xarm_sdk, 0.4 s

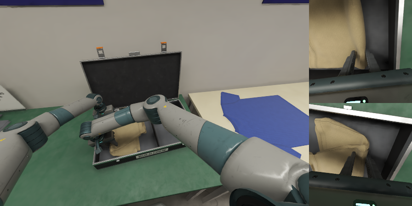R 558 148 34, 17 -20 -97, 1 98 -20, 34. L 734 147 33, 0 -20 -98, 1 98 -20, 33. Base. Head -14 43. Camera 138 -18 752, 71 -18 -68, -25 -97 0
right.set_servo_cartesian([558.5, 148.1, 33.7, -168.5, 9.5, -178.6])
right.set_gripper_position(226)
left.set_servo_cartesian([734.4, 146.8, 32.7, -168.7, -0.1, 179.5])
left.set_gripper_position(221)
base.move(0.0, 0.0, 0.0)
head.move(-14.4, 43.0)

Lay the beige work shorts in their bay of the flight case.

right.set_servo_cartesian([558.8, 158.2, 31.5, -170.9, 9.7, -179.0])
right.set_gripper_position(319)
left.set_servo_cartesian([734.5, 157.2, 29.9, -171.1, -0.1, 179.5])
left.set_gripper_position(321)
base.move(0.0, -0.1, 0.0)
